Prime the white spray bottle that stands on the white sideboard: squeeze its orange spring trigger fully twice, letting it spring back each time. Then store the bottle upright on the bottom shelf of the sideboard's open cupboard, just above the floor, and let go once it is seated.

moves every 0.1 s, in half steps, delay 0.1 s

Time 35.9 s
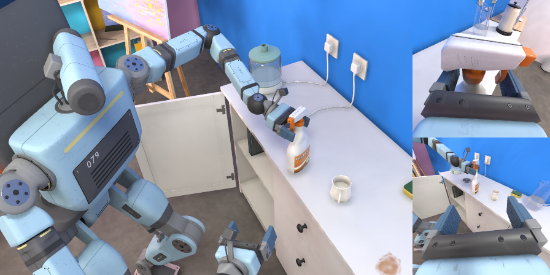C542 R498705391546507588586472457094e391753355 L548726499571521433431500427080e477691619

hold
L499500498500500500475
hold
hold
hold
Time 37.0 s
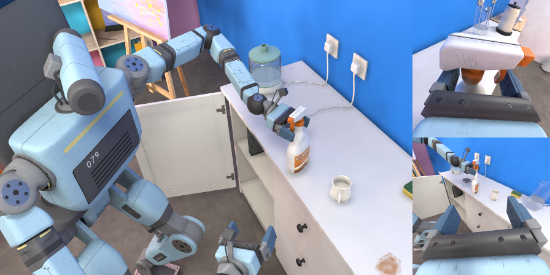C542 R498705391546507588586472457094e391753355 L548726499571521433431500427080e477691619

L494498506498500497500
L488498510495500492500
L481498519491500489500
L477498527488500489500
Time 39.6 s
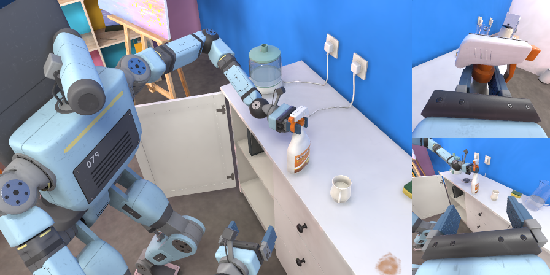C542 R498705391546507588586472457094e391753355 L551725502573500431431500427033e475697620

L500500500
L501492502
L501482502
L500466500
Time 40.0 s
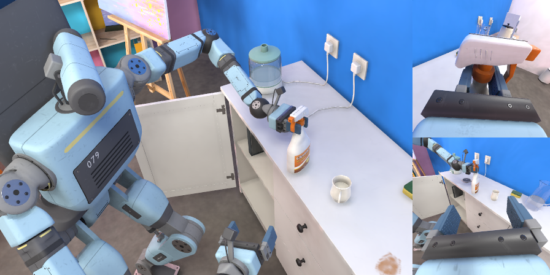C542 R499705391546507588586472457094e391753355 L552723502573501431431500427033e474696620

L499456498
L497460499
L500472500
L500484500
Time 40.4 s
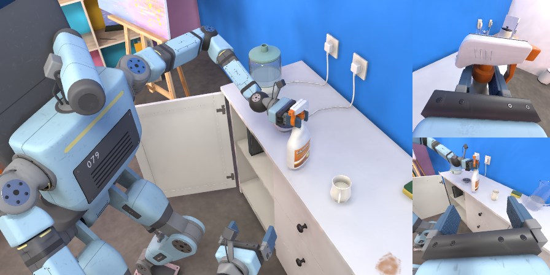C542 R498705391546507588586472457094e391753355 L551717502573501431431500427033e474693621

hold
hold
hold
hold
L484496489500506500500
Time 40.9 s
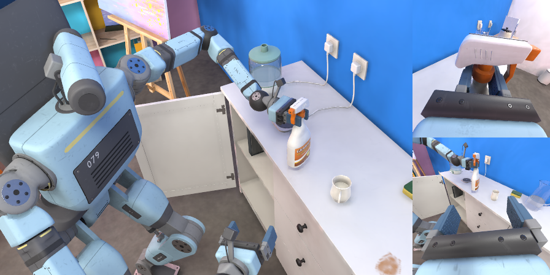C542 R498705391546507588586472457094e391753355 L551716502572500431431500428033e474693621

L467496474500512500500
L445496459499518498500e506500494
L428496447499524498500
L415496438500528500500
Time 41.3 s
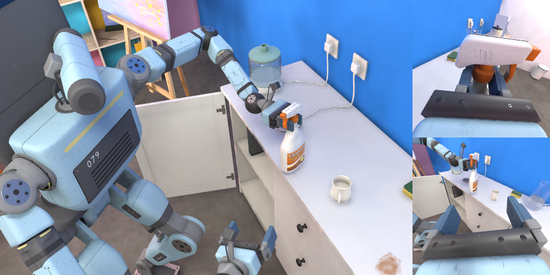C542 R498705391546507588586472457094e391753356 L540716494563500422422500437033e475694620

L408502435500528500500
L409516444500522500500
L413536461500514500500
L429560489500500500500
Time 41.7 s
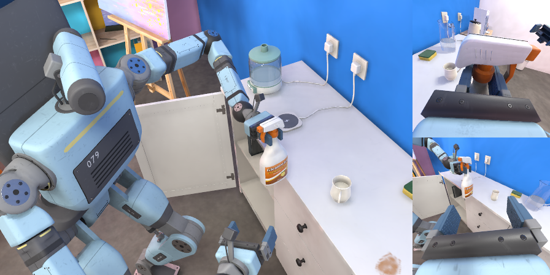C542 R498705391546507588586472457094e391753356 L519722481550500413413500450033e477699617

L446580516500486500500
L463590535500476500500
L473592543500472500500e488528500
L479592545501470502500
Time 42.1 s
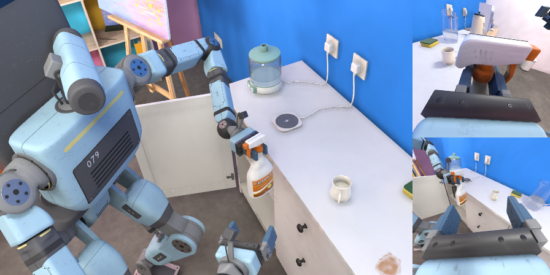C542 R498705391546507588586472457094e391753355 L512740488563499422422501437033e474706617

L479592545499468503500
L478592547499468503500
L478592547499468503500
L481594548500468500500
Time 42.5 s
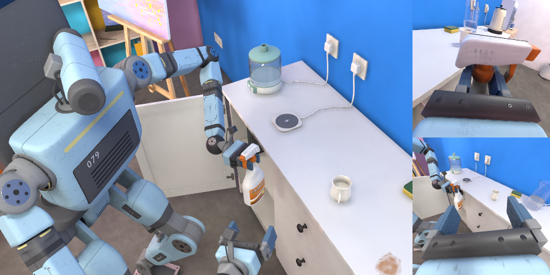C542 R498705391546507588586472457094e391753355 L506764500582500442442500418033e470716616

L481596548500470500500
L482594550499470503500e484550482
L486594552499470503500e484548479
L493594552498472501500
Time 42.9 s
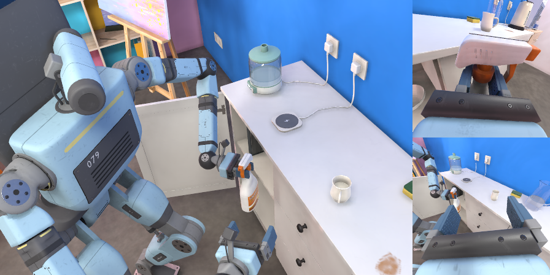C542 R498705391546507588586472457094e391753355 L503783509591499460460500409033e466728612

L496594553498474501500
L501592554501476502500
L508592554501478502500
L516590554501480502500e485538476
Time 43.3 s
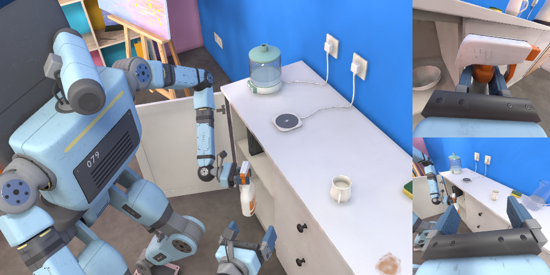C542 R498705391546507588586472457094e391753355 L503804521597499477477500403033e461738607

L521590555501482502500e488536474
L523590554501482502500e487538473
L522592553499482503500
L520592549499484503500
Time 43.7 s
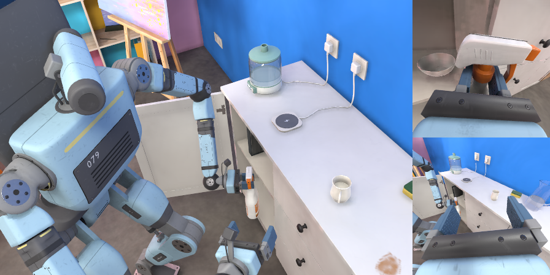C542 R498705391546507588586472457094e391753355 L508827535600499492492500400033e458748601

L517592549501484502500
L515586545501484502500
L513578539499486503500
L508558528499488503500
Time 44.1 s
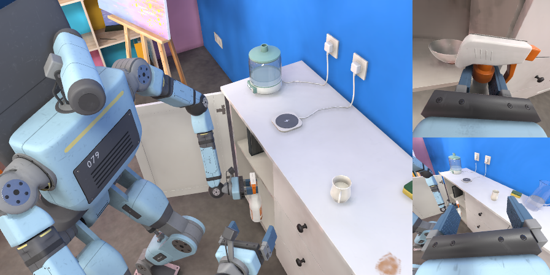C542 R498705391546507588586472457094e391753355 L511844543600499501501500400033e452758591

L505536518
L503516508501496502500
hold
hold
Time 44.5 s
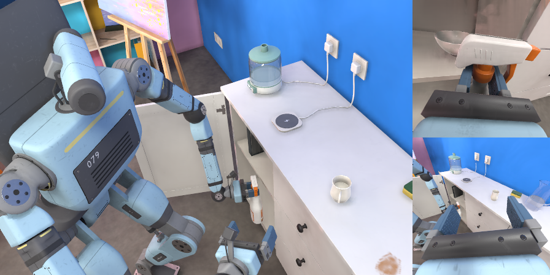C542 R498705391546507588586472457094e391753355 L511850545600500505505500400033e451761587

hold
hold
R500506500 L500502500
R500516500e500516500 L500512500e506512498
R497526499e500528500 L500524500e507524503
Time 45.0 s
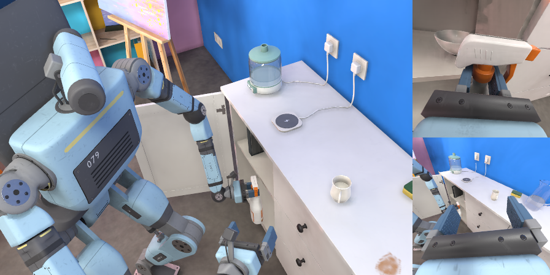C542 R498707391546507588586472457094e391754356 L512851545600500505505500400033e451762587

R499534498e500538500 L500534500e502534503
R499542498e498540501 L500542500e499542498
R500550500e497544502 L500546500e498546494
R500548500e497544502 L500544500e498542497
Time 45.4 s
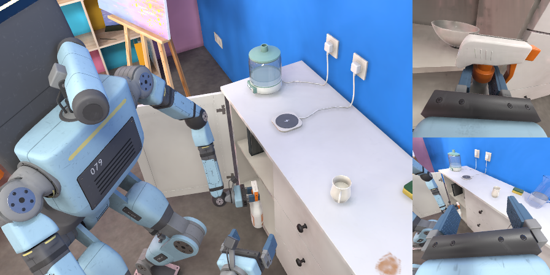C542 R498718391546507588586472457094e390764356 L512863545600500505505500400033e451772586

R498542501e500540500 L500538500e501540502
R497538499e500540500 L500536500e502538503
R499540498e500540500 L500536500e501538502
R500538500e502538499 L500536500e500538504
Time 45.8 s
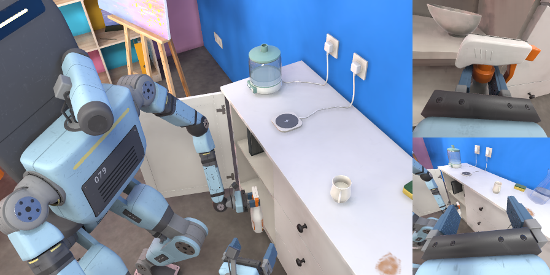C542 R498726391546507588586472457094e390773356 L512871545600500505505500400033e451781585

R500538500e502540499 L500536500e500538504
R497540499e500540500 L500538500e499540503
R499542498e500542500 L501538502e501540502
R500540500e500542500 L500538500e502540503
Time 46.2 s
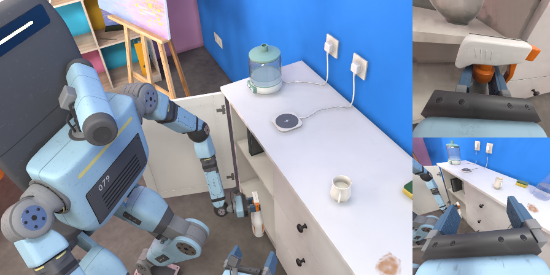C542 R498736391546507588586472457094e390782356 L512881545600500505505500400033e451790585

R500538500e502542499 L500536500e500540504
R498540501e500542500 L500538500e499540503
R497542499e498542501 L500538500e501540502
R499540498e500540500 L500538500e501538502
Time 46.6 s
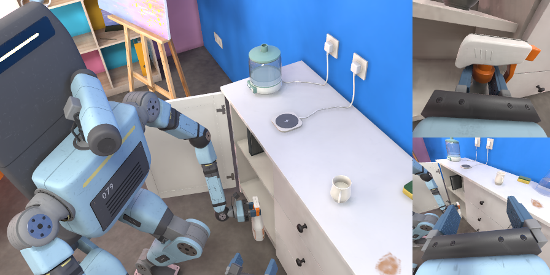C542 R498744391546507588586472457094e390791356 L512889545600500505505500400033e451799586

R500538500e502540499 L500536500e502538503
R500538500e502540499 L500536500e500538504
R500536500e502540499 L500532500e503536508
R499528498e503534498 L500524500e503530512
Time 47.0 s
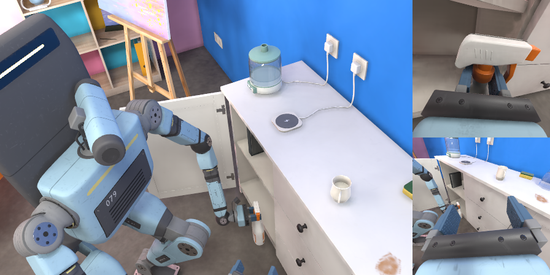C542 R498754391546507588586472457094e391800356 L512898545600500505505501400033e451808586

R497516499e502522499 L500512500e502518506
Le501506502
hold
R500502500
hold
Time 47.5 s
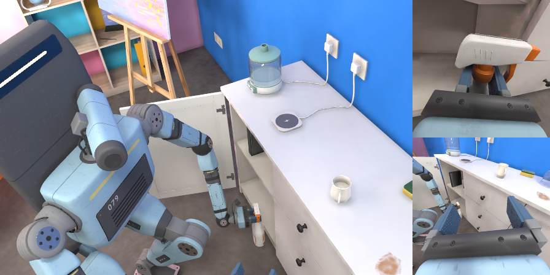C542 R498755391546507588586472457094e391803356 L512899545600500505505500400033e451810587

hold
L513498513500496500500
L529500527500492500500
L545498540499488498500
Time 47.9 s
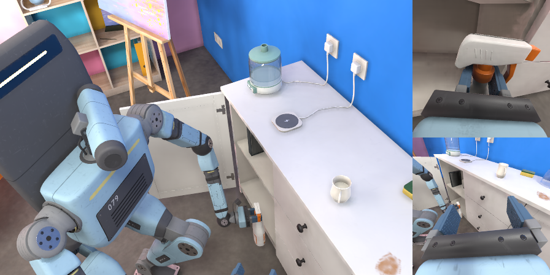C542 R498755391546507588586472457094e391803356 L516900549600500509509500400033e452810587

L553498549499484498500
L559500555500484500500
L560500557500482500500
L560500557500482500500
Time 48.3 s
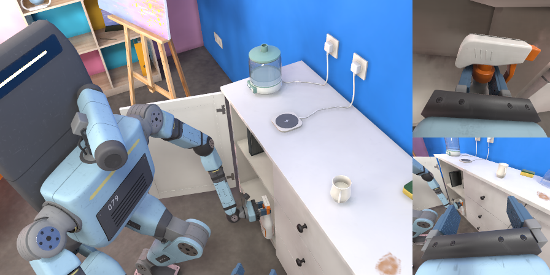C542 R498755391546507588586472457094e391803356 L527900560598500520520500402033e454810585

L557500556500484500500
L551502550500484500500
L542506540498486501500
L524512523498492501500
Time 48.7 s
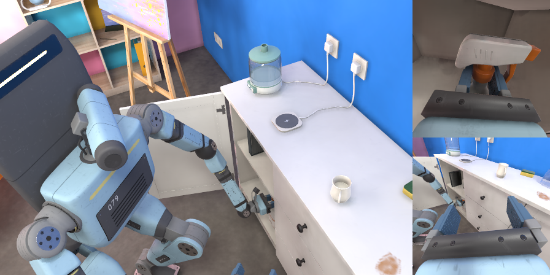C542 R498755391546507588586472457094e391803356 L538902571595500531531500405033e456812579

L511514510
hold
hold
L496508500
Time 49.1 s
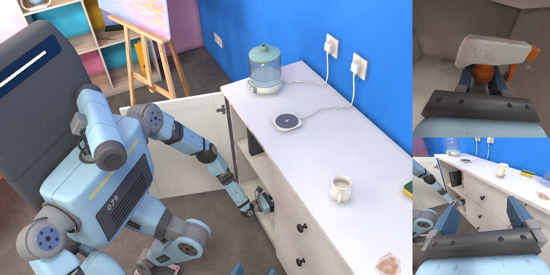C542 R498755391546507588586472457094e391803356 L540903572595499533533500405033e457813576

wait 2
L496504500
L496504500500500500510
L497504499501500502507
hold
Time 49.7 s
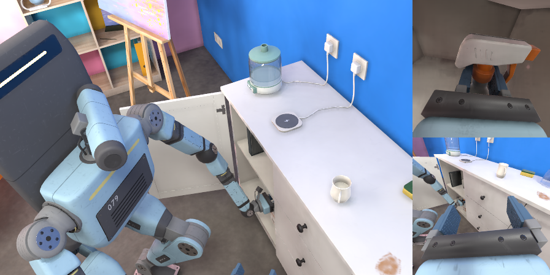C542 R498755391546507588586472457094e391803356 L540903572595499533533500405033e457813576

L497502499
L496500498
L485500495
L473500491
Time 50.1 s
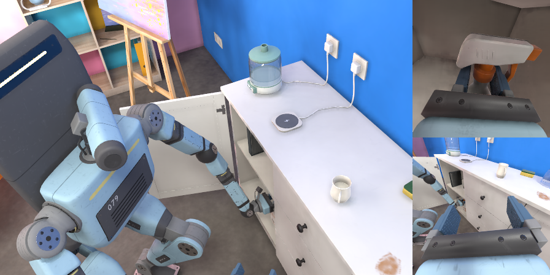C542 R498755391546507588586472457094e391803356 L539903572595500533533500405040e456813577

L465500489
L461500487500500500505
L450498477500504500500
L442494466500508500527e490492528
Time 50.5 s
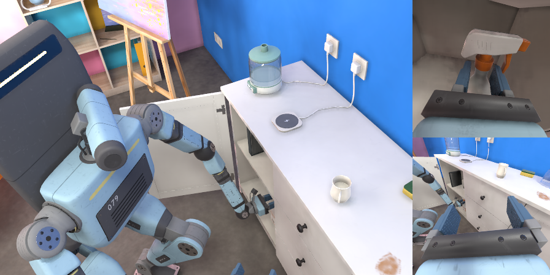C542 R498755391546507588586472457094e391803356 L531903569595500532532500405045e453812582

L439490446500516500500
L442488428499526498521
L445488426499528498500
L453490435500526500507
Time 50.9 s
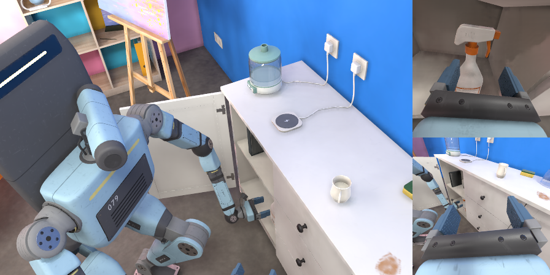C542 R498755391546507588586472457094e391803356 L518901556598500518518500402087e451811587

L466492451500520500500
L478496469502514499500
L490498485
L497500495
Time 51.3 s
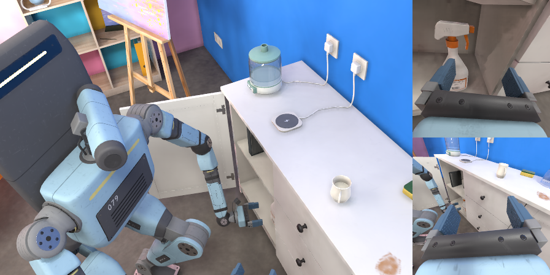C542 R498755391546507588586472457094e391803356 L511899547600500505505501400094e451810588

hold
L500500500
hold
hold
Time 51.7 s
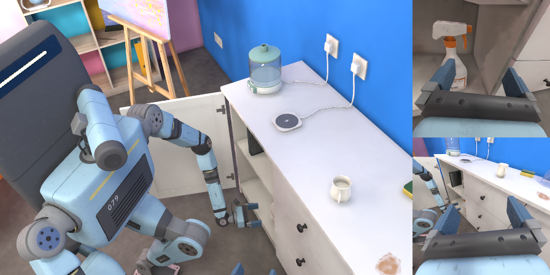C542 R498755391546507588586472457094e391803356 L511899546600500505505501400094e451810588

hold
hold
hold
hold
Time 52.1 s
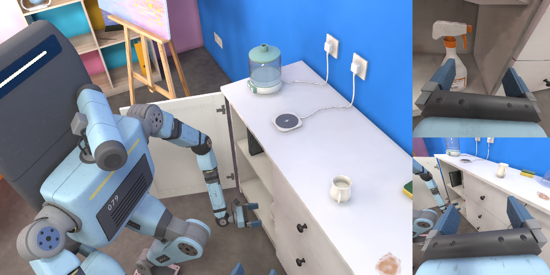C542 R498755391546507588586472457094e391803356 L511899546600500505505501400094e451810588

done
